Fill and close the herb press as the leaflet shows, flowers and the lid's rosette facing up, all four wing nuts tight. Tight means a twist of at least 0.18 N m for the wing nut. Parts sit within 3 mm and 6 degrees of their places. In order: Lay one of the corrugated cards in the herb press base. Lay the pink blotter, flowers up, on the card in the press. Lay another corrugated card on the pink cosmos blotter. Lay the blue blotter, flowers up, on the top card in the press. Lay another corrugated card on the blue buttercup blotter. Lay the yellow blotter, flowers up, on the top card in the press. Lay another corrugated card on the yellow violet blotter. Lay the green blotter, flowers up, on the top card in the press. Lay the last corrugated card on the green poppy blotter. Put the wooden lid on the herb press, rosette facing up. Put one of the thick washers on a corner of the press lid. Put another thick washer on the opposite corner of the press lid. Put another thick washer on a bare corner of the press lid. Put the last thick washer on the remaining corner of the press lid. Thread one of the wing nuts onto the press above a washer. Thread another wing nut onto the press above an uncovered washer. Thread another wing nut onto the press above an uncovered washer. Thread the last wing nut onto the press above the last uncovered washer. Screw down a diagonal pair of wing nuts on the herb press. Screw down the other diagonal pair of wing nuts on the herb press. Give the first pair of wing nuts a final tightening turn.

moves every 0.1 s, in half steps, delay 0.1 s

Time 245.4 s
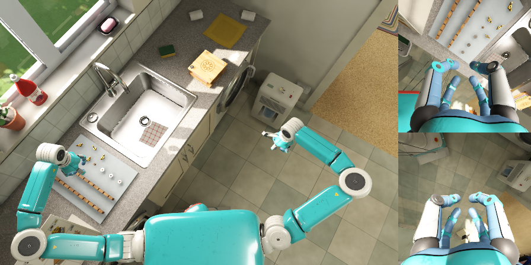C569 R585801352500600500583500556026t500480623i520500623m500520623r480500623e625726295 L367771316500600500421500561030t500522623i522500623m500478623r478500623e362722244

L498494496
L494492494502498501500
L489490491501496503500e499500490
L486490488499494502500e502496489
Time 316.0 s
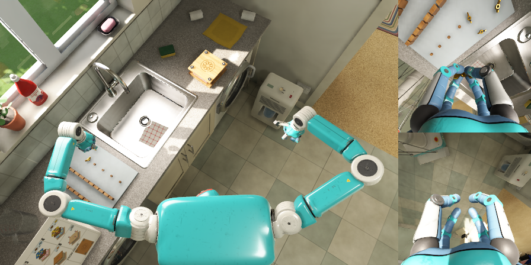C569 R599801364500600500584500554026t500480623i520500623m500520623r480500623e637727306 L364799349500600501407500537009t500508622i510500623m500486624r489500623e363748276

L561402440500410500500i477498485r523498485
L563410439501414498500i477498485r523498485
L561416440499420497500i477498485r523498485
L548434451499436497500i477498485r523498485
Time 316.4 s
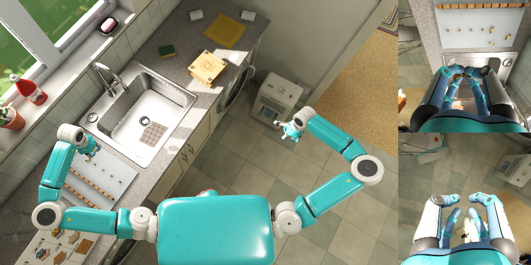C569 R599801364500600500584500554026t500480623i520500623m500520623r480500623e637727306 L377778337500600501404500472009t500508622i510500623m500486624r489500623e364740267

L532456467499456497500i477498485r523498485
L516478484499478497500i477498485r523498485
Li477498485r523498485
L500498500i477498485r523498485
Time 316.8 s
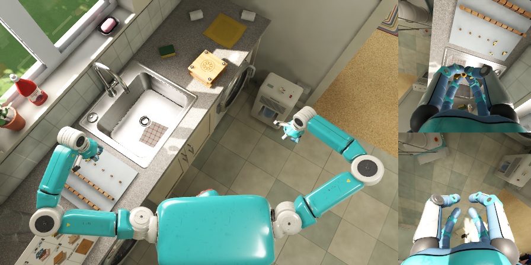C569 R599801364500600500584500554026t500480623i520500623m500520623r480500623e637727306 L383770331500600500415501447009t500508622i510500623m500486624r489500623e365737263

L500498500500500500500i477497485m500526483r523497485
Li477497485r523497485
Li477497485r523497485
Li477497485r523497485 B505500494
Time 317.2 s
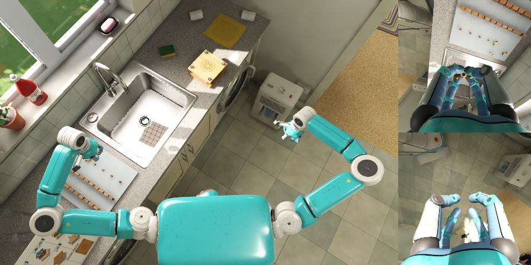C569 R599801364500600500584500554026t500480623i520500623m500520623r480500623e637727306 L383770331500600500415501447009t500508622i510500623m500486624r489500623e365737263

Li477497485r523497485 B513500483
Li478497485r523497485 B521499469
R503502504 L502500508i478497485r523497485 B530499456
Li478497485r523497485 B538498445
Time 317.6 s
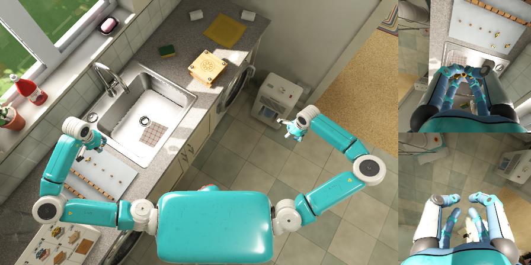C569 R604800366500600500587500550026t500480623i520500623m500520623r480500623e639727306 L387770344501600501412501452009t500508622i510500623m500486624r489500623e365737274

L500498504i478497485r523497485 B545497436
L502498505i478497486r523497485 B550495429
R504500501 Lt500489494i478496486r523497485 B555494425
Li478496486r523496485 B557493425
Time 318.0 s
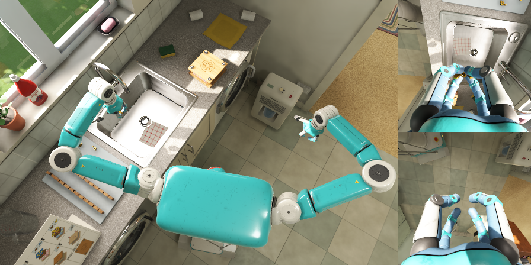C569 R624801365500600500595500532026t500480623i520500623m500520623r480500623e646727301 L406770386501600500405501469009t500508622i510500623m500486624r489500623e370737318

Li478496486r523496485 B558491430
Li478496485r523496485 B558490437
Li478496485r523496485 B556489447
R500498500 L500498498i478496485r523496485 B553488452
